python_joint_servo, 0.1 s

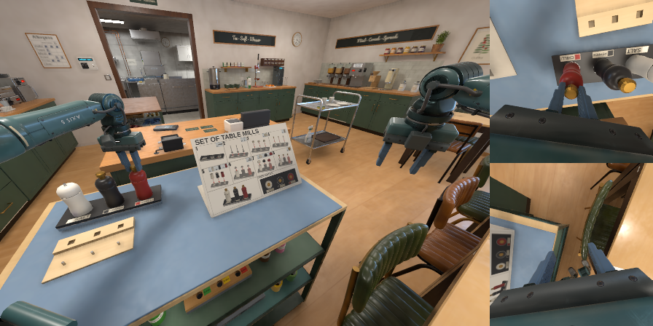R joints 114 41 -102 71 -82 93 50, 578 -303 1079, 16 -6 -98, -37 -93 0, 62. L joints 111 62 -108 65 -81 95 -160, 504 499 1008, 0 -1 -100, -30 95 -1, 24. Torso joints 358. Base. Camera 117 19 1310, 84 18 -51, 21 -98 0
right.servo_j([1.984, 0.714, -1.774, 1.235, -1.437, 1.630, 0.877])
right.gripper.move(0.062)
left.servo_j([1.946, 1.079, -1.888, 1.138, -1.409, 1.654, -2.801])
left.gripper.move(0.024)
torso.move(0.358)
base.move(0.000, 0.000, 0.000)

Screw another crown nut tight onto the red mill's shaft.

left.servo_j([1.944, 1.075, -1.888, 1.132, -1.408, 1.653, -2.803])
left.gripper.move(0.035)
